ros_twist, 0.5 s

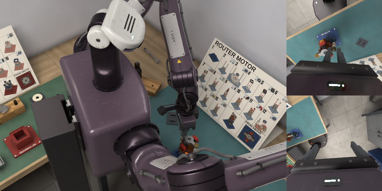R 368 -492 458, 0 0 -100, 0 -100 0, 110. L 323 25 181, 0 -1 -100, 22 98 -1, 18. Base. Camera -113 -636 1269, 25 61 -75, 92 -39 0

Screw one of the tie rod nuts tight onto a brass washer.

right_twist: {linear: {x: 0.000, y: 0.000, z: 0.000}, angular: {x: 0.00, y: 0.00, z: 0.00}}
right_gripper: {position: 0.110}
left_twist: {linear: {x: 0.002, y: 0.001, z: -0.001}, angular: {x: 0.00, y: 0.01, z: 2.08}}
left_gripper: {position: 0.018}
cmd_vel: {linear: {x: 0.000, y: 0.000}, angular: {z: 0.000}}
